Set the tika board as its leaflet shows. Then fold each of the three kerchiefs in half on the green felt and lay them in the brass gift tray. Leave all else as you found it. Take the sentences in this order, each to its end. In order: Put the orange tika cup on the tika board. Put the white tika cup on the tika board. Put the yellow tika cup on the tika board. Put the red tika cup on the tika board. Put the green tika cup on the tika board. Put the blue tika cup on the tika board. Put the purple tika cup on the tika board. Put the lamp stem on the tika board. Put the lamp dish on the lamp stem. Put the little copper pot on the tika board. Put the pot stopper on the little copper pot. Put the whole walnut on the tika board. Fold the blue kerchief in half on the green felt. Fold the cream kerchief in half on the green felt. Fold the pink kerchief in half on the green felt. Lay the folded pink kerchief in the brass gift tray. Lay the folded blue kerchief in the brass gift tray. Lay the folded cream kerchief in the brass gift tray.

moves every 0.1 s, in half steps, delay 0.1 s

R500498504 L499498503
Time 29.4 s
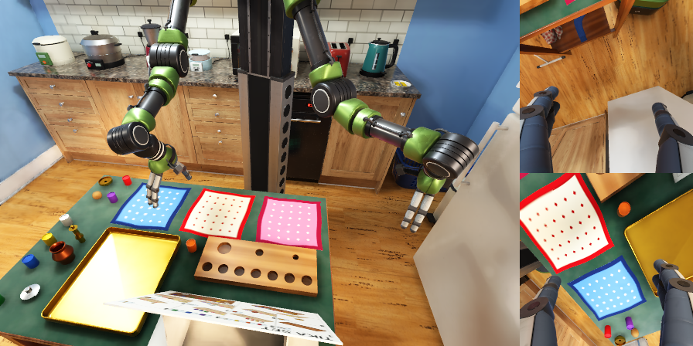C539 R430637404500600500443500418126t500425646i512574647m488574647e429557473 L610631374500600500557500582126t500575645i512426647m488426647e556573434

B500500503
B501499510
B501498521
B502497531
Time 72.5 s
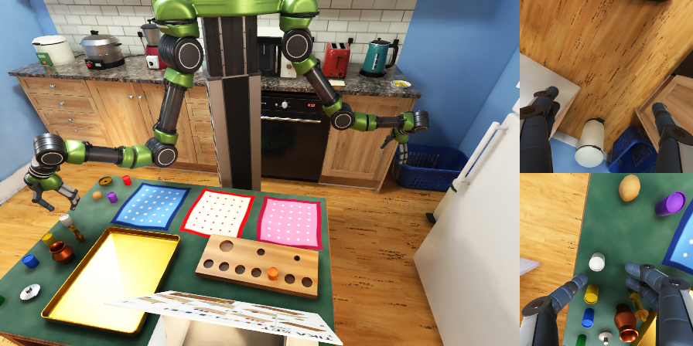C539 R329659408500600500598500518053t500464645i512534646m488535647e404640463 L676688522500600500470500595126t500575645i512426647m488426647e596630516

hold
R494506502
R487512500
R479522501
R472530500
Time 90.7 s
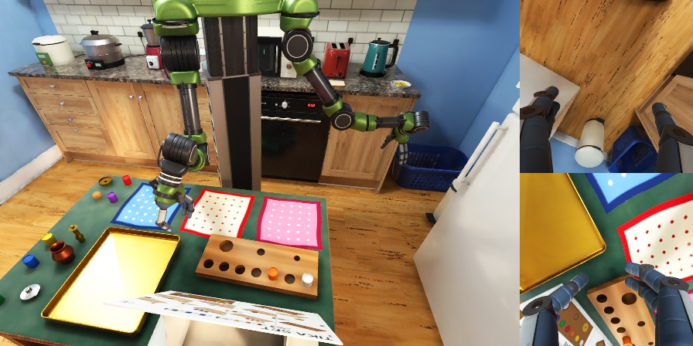C539 R435650383500600500555500584051t500466645i512534647m488534647e437646466 L676689522500600500470500595126t500575645i512426647m488426647e596631517

R386500527501522502500
R383500524500522500500
R380500521500522500500
R377500518500522500500
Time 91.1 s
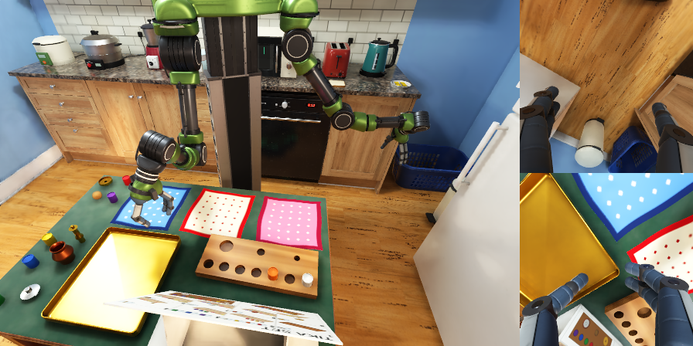C539 R417650387500600500564500577051t500466645i512534647m488534647e433647468 L676689522500600500470500595126t500575645i512426647m488426647e596631517

R374500517500522500500
R373498515501524502500
R371498514501524502500
R370500512501526502500
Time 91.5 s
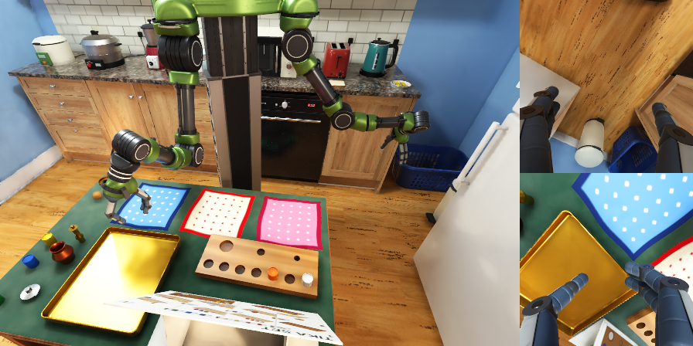C539 R398650389501600500573500568051t500466645i512534647m488534647e428647467 L676689522500600500470500595126t500575645i512426647m488426647e596630517

R370500512500524500500
R371500509500524500500
R375500508500524500500
R381500506501522502500
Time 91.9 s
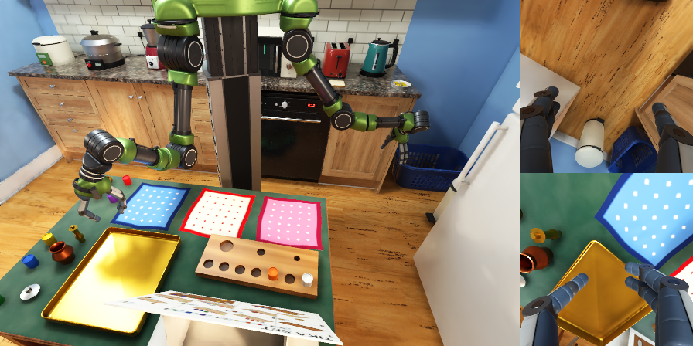C539 R377650391501600500582499558051t500466645i512534647m488534647e421645464 L676688522500600500470500595126t500575645i512426647m488426647e596630517

R385498506499522503500
R393498504499520503500
R399498503499518503500
R406500501500514500500
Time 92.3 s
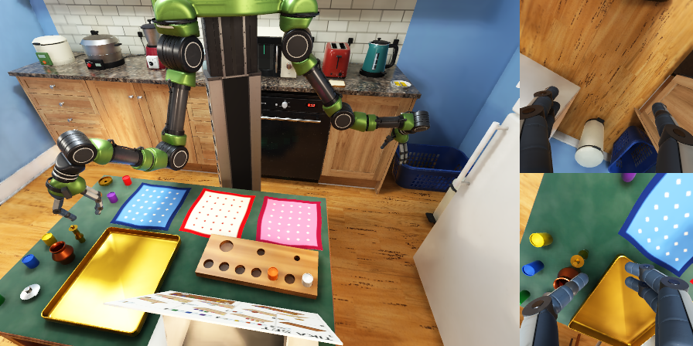C539 R359650392501600500588499547051t500466645i512534647m488534647e413642459 L676688522500600500470500595126t500575645i512426647m488426647e596630517

R415502500500512500500
R421504499500512500500
R425506498499510503500
R428510497499510503500
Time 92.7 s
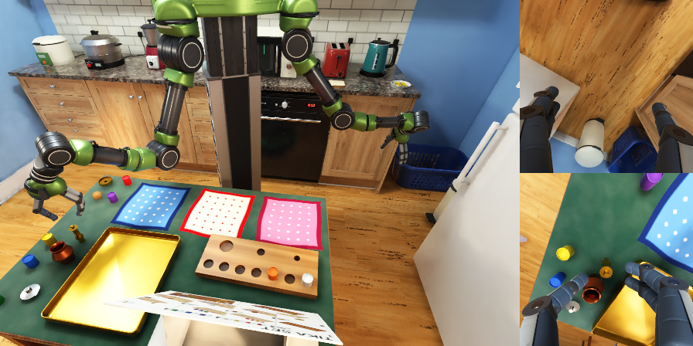C539 R346650391501600500591499541051t500466645i512534647m488534647e406639456 L676688522500600500470500595126t500575645i512426647m488426647e596630517

R431514493501510502500
R435518492500508500500
R439522491500508500500
R443526489
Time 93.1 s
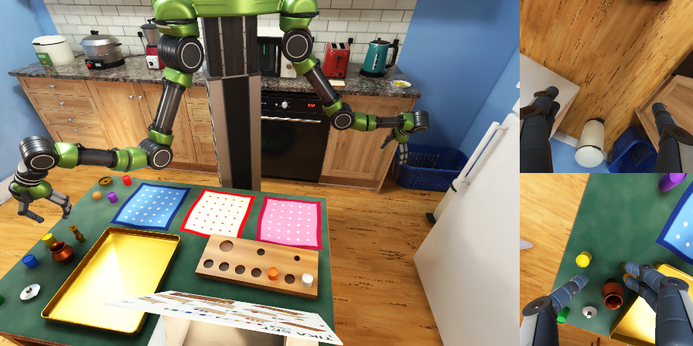C539 R334652390500600501594500535051t500466645i512534647m488534647e401636453 L676688522500600500470500595126t500575645i512426647m488426647e596630517

R446526488498506501500
R455524489
R464522490
R473518491
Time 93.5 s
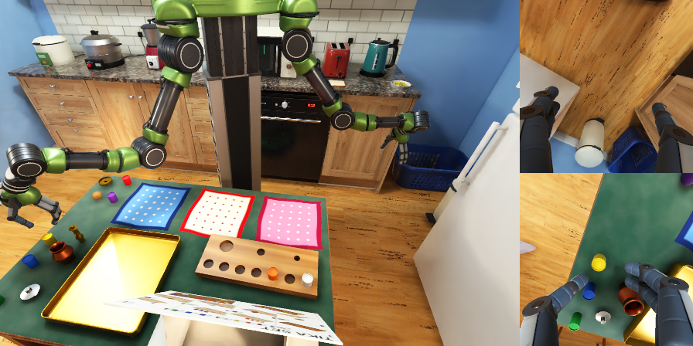C539 R326656388501600500595499532051t500466645i512534647m488534647e397633451 L676688522500600500470500595126t500575645i512426647m488426647e596630517

R481512494501502502500
hold
R496504500
hold
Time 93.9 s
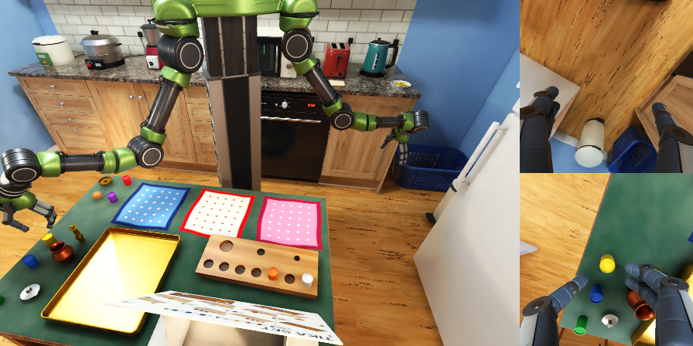C539 R322659387500600501595500531051t500466645i512534647m488534647e395631450 L676688522500600500470500595126t500575645i512426647m488426647e596630517

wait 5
R501500502
hold
hold
R500506500
R500514500
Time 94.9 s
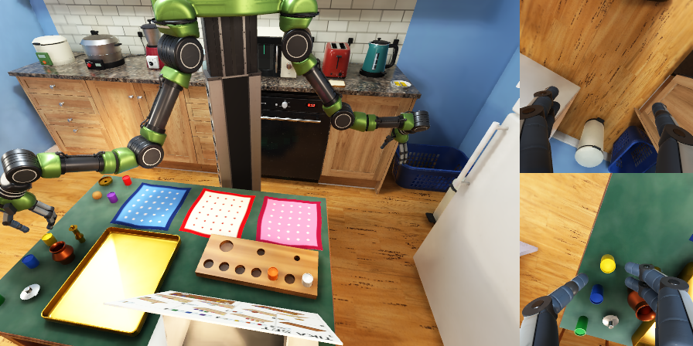C539 R322659387500600501595500531051t500466645i512534647m488534647e395632450 L676688522500600500470500595126t500575645i512426647m488426647e596631517

R500524500
R500532500
R501540502
R501544502
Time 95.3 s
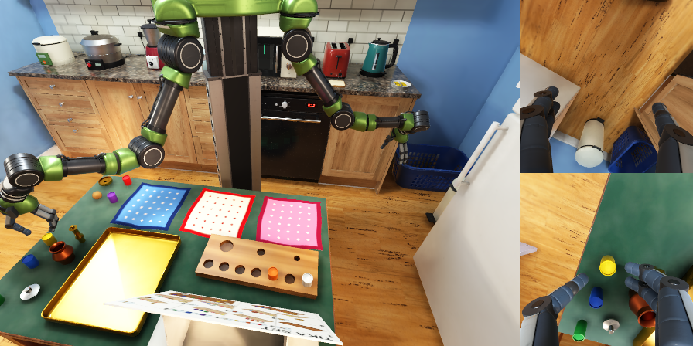C539 R322663386500600501595500531051t500466645i512534647m488534647e396632451 L676688522500600500470500595126t500575645i512426647m488426647e596631517

R501542502
R500540500
R500534500
R500528500
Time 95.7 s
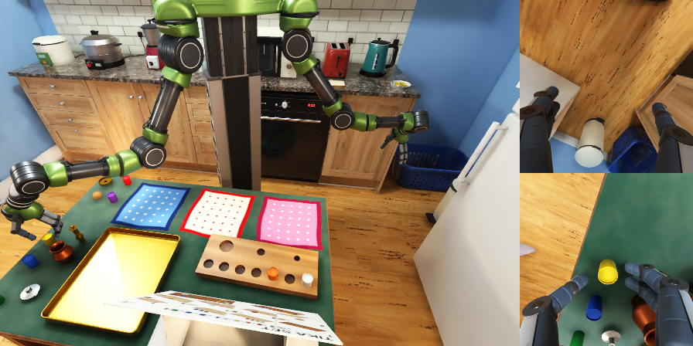C539 R322669386500600501595500531051t500466645i512534647m488534647e397633452 L676688522500600500470500595126t500575645i512426647m488426647e596630517

R501520502
R499512503
hold
R499502503
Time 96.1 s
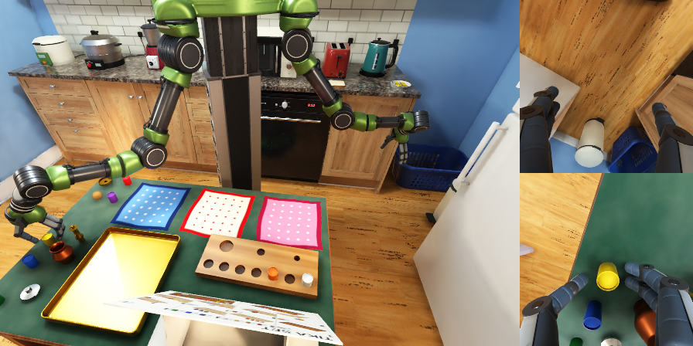C539 R322673386500600501595500531051t500466645i512534647m488534647e397634452 L676688522500600500470500595126t500575645i512426647m488426647e596631517

hold
Rt500504500i500495500m500495500
hold
Rt500505500i500495500m500495500
Rt500504500i500494500m500495500
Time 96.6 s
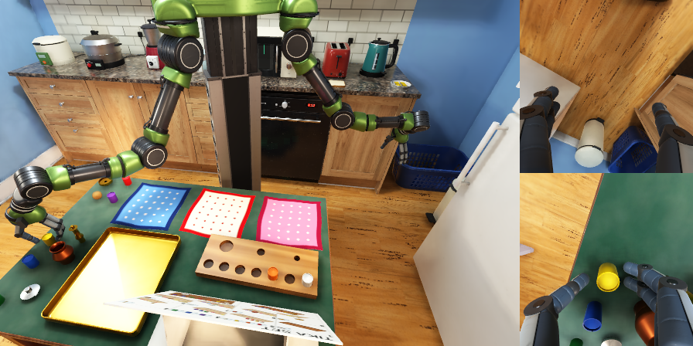C539 R322674386500600501595500531046t500468645i512531647m488531647e397634453 L676688522500600500470500595126t500575645i512426647m488426647e596631517

Rt500504500i500494500m500495500
Rt500504500i500494500m500495500
Rt500504500i500494500m500495500
Rt500504500i500494500m500495500
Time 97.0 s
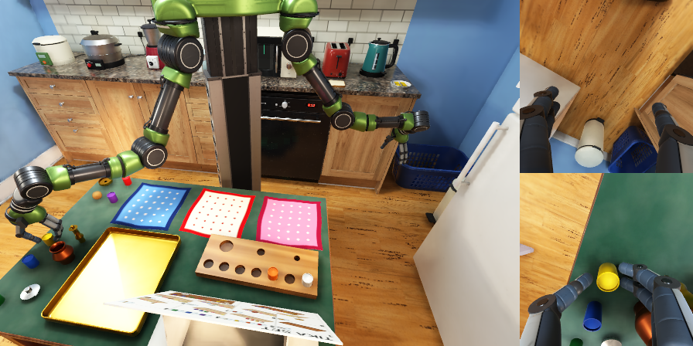C539 R322673386500600501595500531035t500473645i512525647m488525647e397634453 L676688522500600500470500595126t500575645i512426647m488426647e596631517

Rt500504500i500494500m500495500
Rt500504500i500494500m500495500
Rt500504501i500494500m500495500
Rt500499501i500497500m500495500
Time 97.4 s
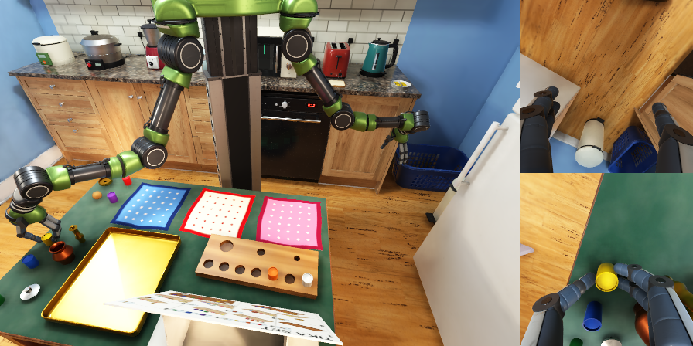C539 R322673386500600501595500531025t500477645i512518647m488520647e397634453 L676688522500600500470500595126t500575645i512426647m488426647e596631517

Rt500503499i500497499m500497499
Rt500508497i500494498m500495498
Rt500512495i500492496m500493497
hold
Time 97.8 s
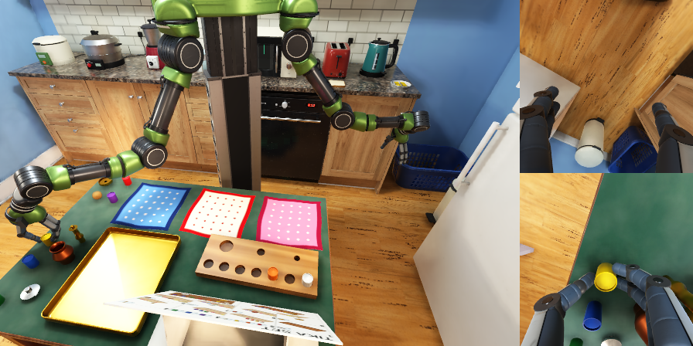C539 R322673386500600501595500531023t500478646i512517647m488518647e397634453 L676688522500600500470500595126t500575645i512426647m488426647e596631517

Rt500511496i500491497m500491497
Rt500510497
hold
hold
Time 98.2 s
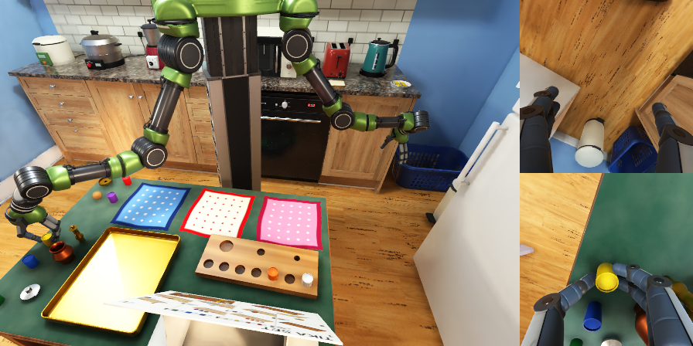C539 R322674386500600501595500531021t500479644i512517647m488519647e397634453 L676688522500600500470500595126t500575645i512426647m488426647e596631517

R501492502
R501484502
R499472503
R499462503
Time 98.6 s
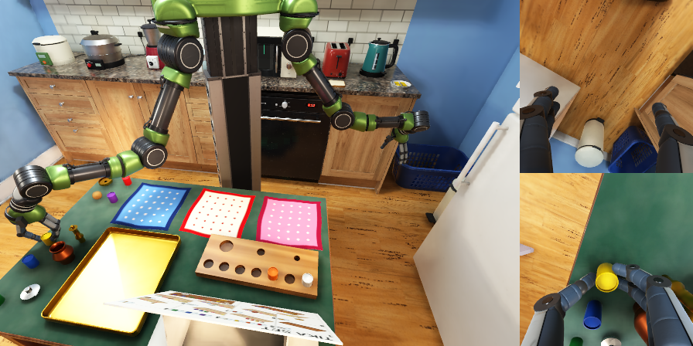C539 R322672386500600501595500531021t500479645i512517647m488519647e397634453 L676688522500600500470500595126t500575645i512426647m488426647e596631517

R500452504
R501444508
R508434516
R516428526499498498500
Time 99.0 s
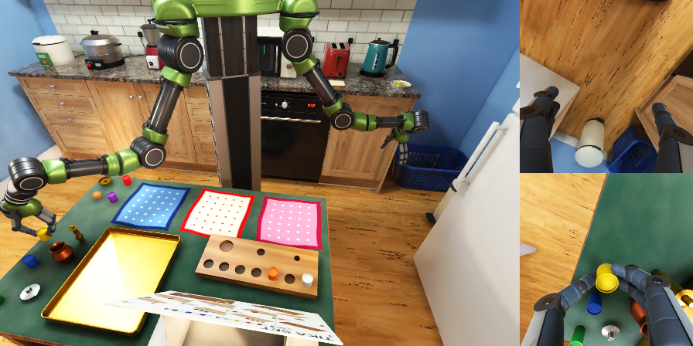C539 R322665387500600501595500531020t500479645i512514646m488519647e397633452 L676688522500600500470500595126t500575645i512426647m488426647e596631517

R533424543499496498500i500496498m500488496
R548428555499494498500
R561444554500494500500i500499500
R567462543500492500500
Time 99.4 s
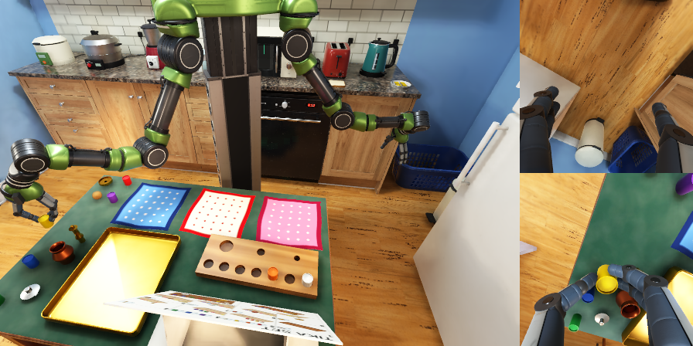C539 R327653393500600500594500533018t500480644i512511645m488520647e398635454 L676688522500600500470500595126t500575645i512426647m488426647e596631517

R578482531502490499500
R587492521502488499500
R600498512501484497500
R612498508499482498500
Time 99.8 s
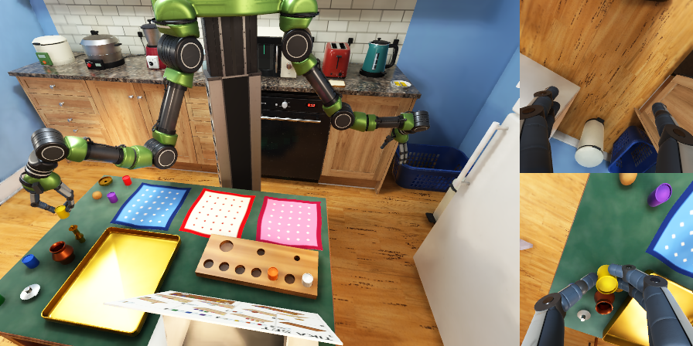C539 R340650398499600500592500538018t500480644i512511645m488520647e404639458 L676688522500600500470500595126t500575645i512426647m488426647e596631517

R623498504499480498500
R631498503500478500500i500501500m500486495
R638500498500476500500
R644500496501474497500
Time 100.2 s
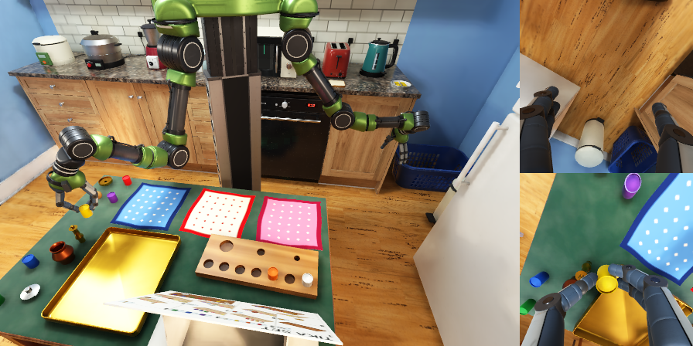C539 R357650398500600500588500547018t500480644i512511645m488520647e414644463 L676688522500600500470500595126t500575645i512426647m488426647e596631516

R645500493501474497500
R646500491501474497500
R645500489499474498500
R644500485499474498500
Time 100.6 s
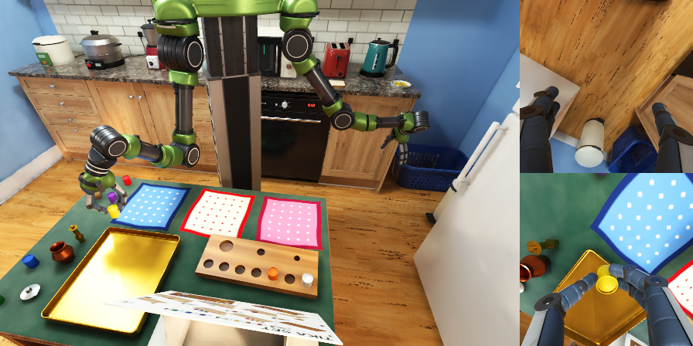C539 R383650397500600500580500560019t500480644i512512645m488520647e424647469 L676688522500600500470500595126t500575645i512426647m488426647e596631516

R637500483499476498500
R634500480499476498500
R628500478499478498500
R626500477499478498500
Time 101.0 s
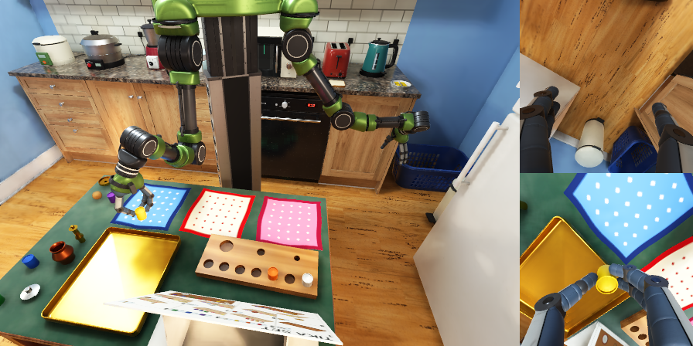C539 R403650394499600500572500570019t500480644i512512645m488520647e430648472 L676689522500600500470500595126t500575645i512426647m488426647e596631516

R624500473501478497500
R625500469501476497500
R624500465499476498500
R625500462499476498500
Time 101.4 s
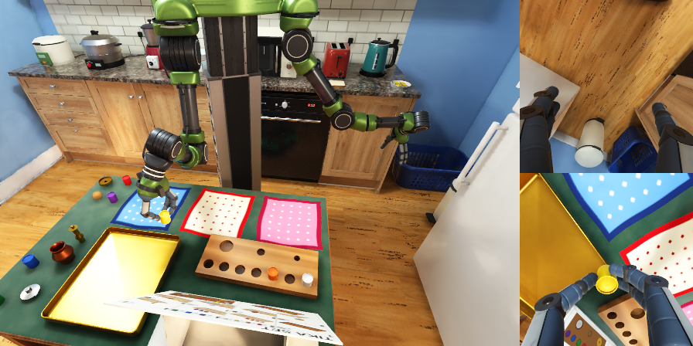C539 R426650389500600501561500579019t500480644i512512645m488520647e434648471 L676689522500600500470500595126t500575645i512426647m488426647e596631516

R624502460499476498500
R623502459499476498500
R622502455499478498500
R621502453499478498500
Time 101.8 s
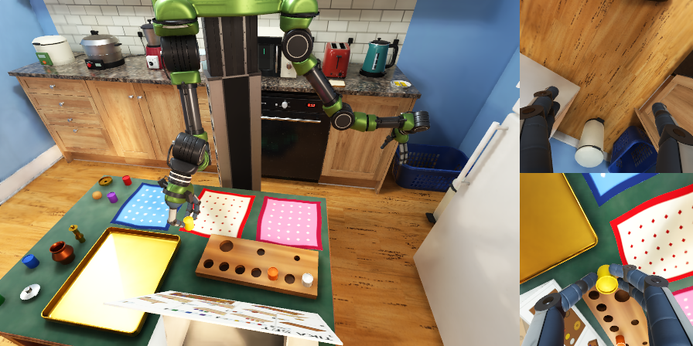C539 R446650383500600500550500586019t500480644i512512645m488520647e439646466 L676689522500600500470500595126t500575645i512426647m488426647e596631517

R621502453499478498500
R619500452500478500500
R617502453499480498500
R614502451499480498500
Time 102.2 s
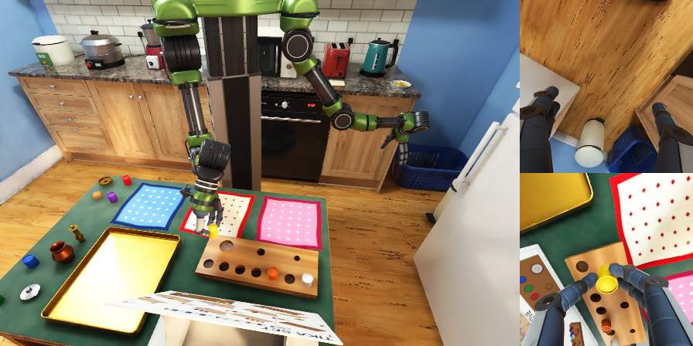C539 R466651375499600501540500592019t500480644i512512645m488520647e446644459 L676689522500600500470500595126t500575645i512426647m488426647e596631517

R612502452499482498500i500501501m500485494
R612502452499482498500
R612502452499484498500
R612504450499484498500i500494497m500487495
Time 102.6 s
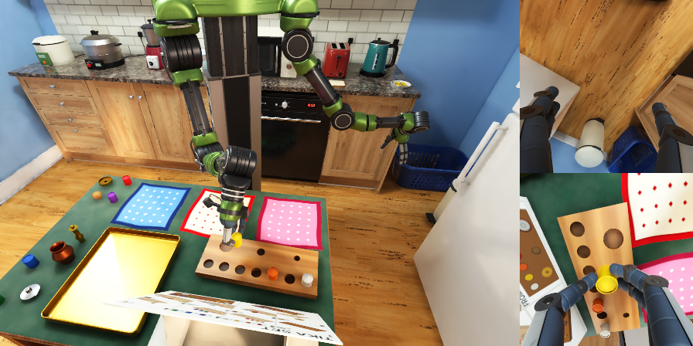C539 R484652367500600501530499595019t500480644i512513646m488520647e454639451 L676689522500600500470500595126t500575645i512426647m488426647e596631517

R614506445499486498500
R618510439497486499500
R619512435497486499500i500498500m500486495
R614514434497488499500
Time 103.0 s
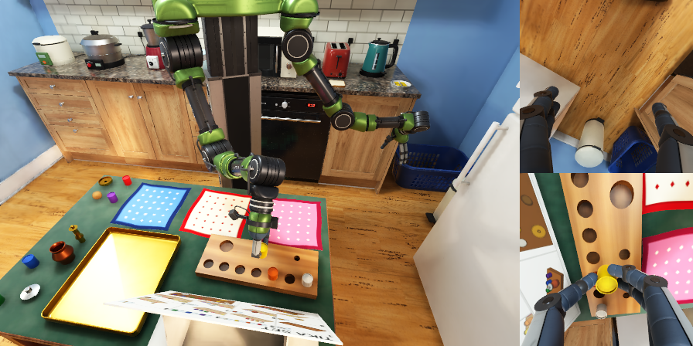C539 R503653357500600501522499597018t500480645i512510645m488520647e463632443 L676689522500600500470500595126t500575645i512426647m488426647e596631517

R600516442499488498500
R582518450
R554520467499494498500
R529522481
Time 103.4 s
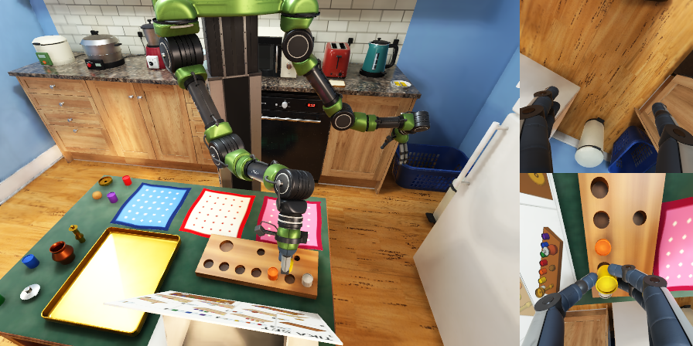C539 R519656348499600501517499599018t500480645i512510645m488520647e473621435 L676689522500600500470500595126t500575645i512426647m488426647e596631517

R511528494
R504530499
R498532501
R498532501
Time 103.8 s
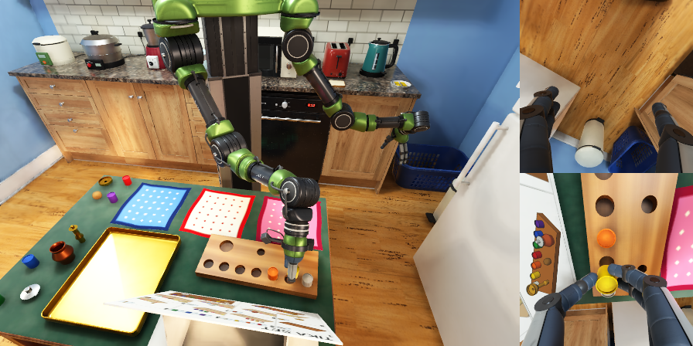C539 R522661346500600501516499599018t500480645i512510645m488520647e475618433 L676688522500600500470500595126t500575645i512426647m488426647e596631517

R498526501
R498518501
R496510501
hold
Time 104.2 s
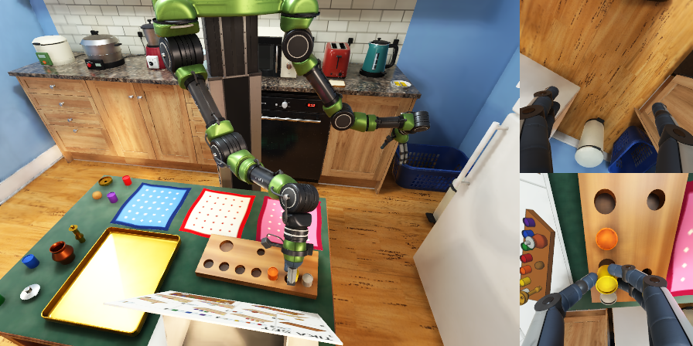C539 R522665346500600501516499599018t500480645i512510645m488520647e474619434 L676689522500600500470500595126t500575645i512426647m488426647e596631517

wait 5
R496498501
hold
hold
R493498505499500498500
R489498506500500496500
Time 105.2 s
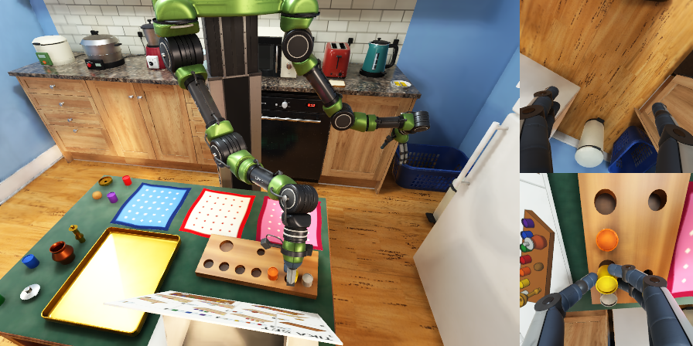C539 R521665346500600500516500599018t500480645i512510645m488520647e474619434 L676689522500600500470500595126t500575645i512426647m488426647e596631517

R486500507502500493500
R485502506504500492500
R489502504
hold
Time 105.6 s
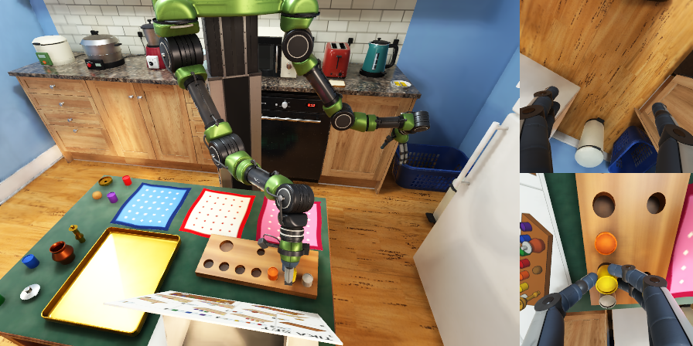C539 R520666347503600501515498599018t500480645i512510645m488520647e472621435 L676689522500600500470500595126t500575645i512426647m488426647e596631517

hold
hold
R497500503
R497502503
R496504501
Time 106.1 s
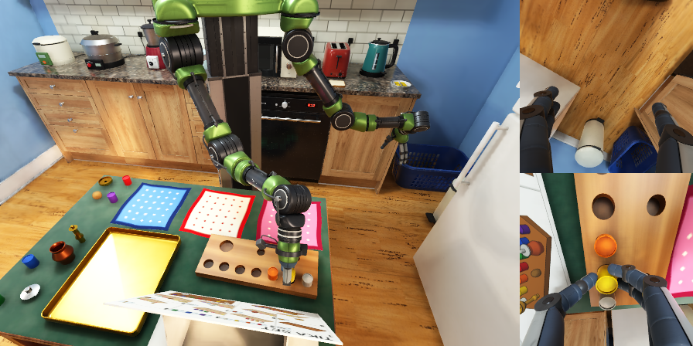C539 R520666347504600502515497599018t500480645i512510645m488520647e472622435 L676689522500600500470500595126t500575645i512426647m488426647e596631517

R498506501
R498508501
R498510501
R496512501
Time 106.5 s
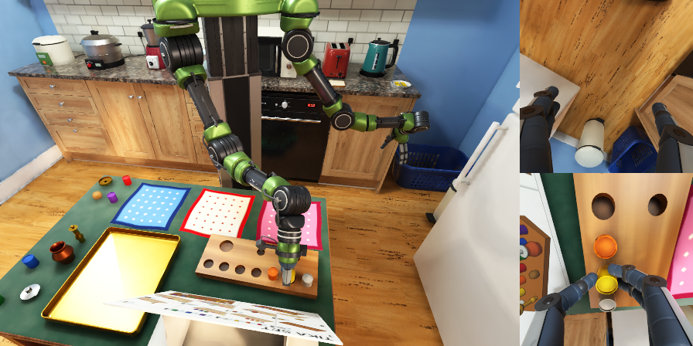C539 R520667347504600502515497599018t500480644i512510645m488520647e472622435 L676689522500600500470500595126t500575645i512426647m488426647e596631517

R496512501
R496510501
R497510503
R497510503
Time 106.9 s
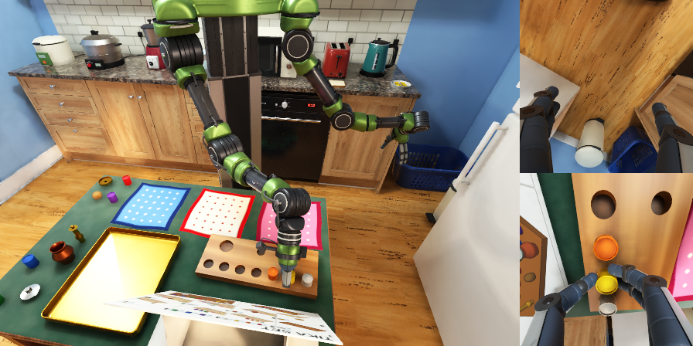C539 R520669347504600502515497599018t500480644i512511646m488520647e471622435 L676689522500600500470500595126t500575645i512426647m488426647e596631517

R497508503
R496506501
R496504501
hold
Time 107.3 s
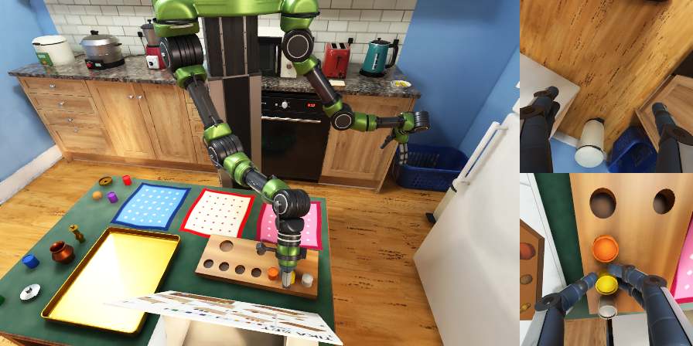C539 R520670347504600502515498599018t500480644i512510646m488520647e471622435 L676689522500600500470500595126t500575645i512426647m488426647e596631517

hold
Rt500504499i500499500m500493498
R496502501t500499500i500499500m500499500
Rt500498500i500502500m500501500
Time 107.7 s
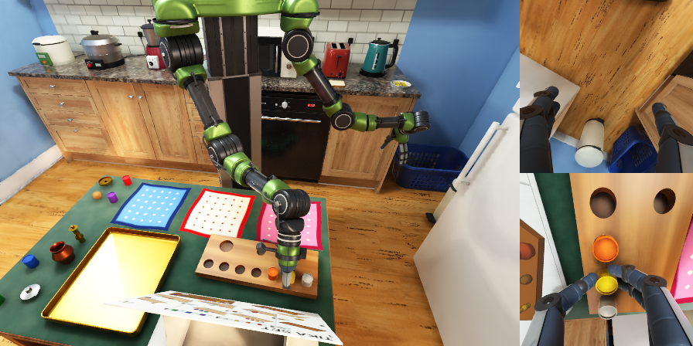C539 R520670347504600502515498599018t500480644i512510646m488520647e471622435 L676689522500600500470500595126t500575645i512426647m488426647e596631517

Rt500497500i500503500m500502500
Rt500497500i500505500m500504500
Rt500492500i500513500m500508499
Rt500492501i500516501m500508500
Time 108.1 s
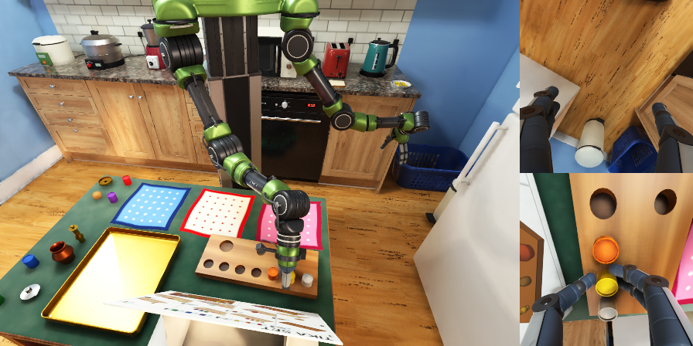C539 R519671347504600502516497599024t500477645i512513646m488523647e471622435 L676689522500600500470500595126t500575645i512426647m488426647e596631517

Rt500495501i500514501
hold
Rt500499500m500501500
hold
